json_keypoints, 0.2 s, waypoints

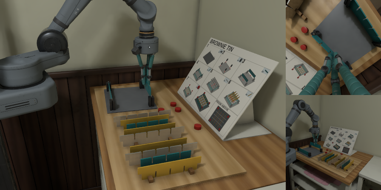R 552 -38 86, 0 -1 -100, -93 37 0, 7. Base. Camera -9 -873 470, 50 77 -41, 84 -54 0
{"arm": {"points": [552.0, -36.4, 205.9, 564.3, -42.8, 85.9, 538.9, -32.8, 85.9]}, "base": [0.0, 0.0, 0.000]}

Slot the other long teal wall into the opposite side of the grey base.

{"arm": {"points": [552.0, -36.4, 195.9, 561.2, -41.5, 75.9, 542.1, -34.0, 75.9]}}
